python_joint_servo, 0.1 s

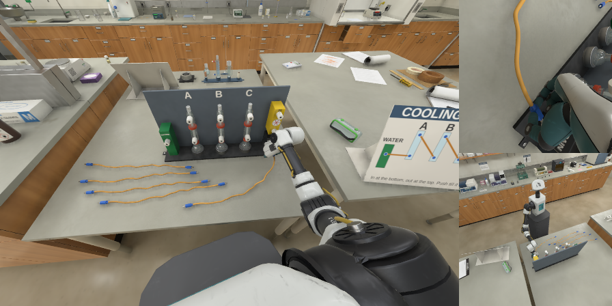R joints 19 30 84 38 -78 -93, 507 -442 52, 34 -48 -81, 22 88 -43, 4, tips 19 33 107, 18 57 108, 7 45 62, -10 43 56, -22 42 51. Torso joints 371. Base. Head -19 49. Camera 76 -31 708, 61 -22 -77, -33 -94 0
arm.servo_j([0.329, 0.516, 1.457, 0.669, -1.366, -1.623])
arm.gripper.move(0.004)
arm.move_thumb(0.019, 0.033, 0.107)
arm.move_index(0.018, 0.057, 0.108)
arm.move_middle(0.007, 0.045, 0.062)
arm.move_ring(-0.010, 0.043, 0.056)
arm.move_little(-0.022, 0.042, 0.051)
torso.move(0.371)
base.move(0.000, 0.000, 0.000)
head.move(-0.336, 0.849)

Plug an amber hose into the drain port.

arm.servo_j([0.365, 0.507, 1.410, 0.677, -1.366, -1.663])
arm.gripper.move(0.000)
arm.move_thumb(0.017, 0.040, 0.102)
arm.move_index(0.020, 0.046, 0.102)
arm.move_ring(-0.011, 0.044, 0.055)
arm.move_little(-0.021, 0.042, 0.051)
head.move(-0.338, 0.849)
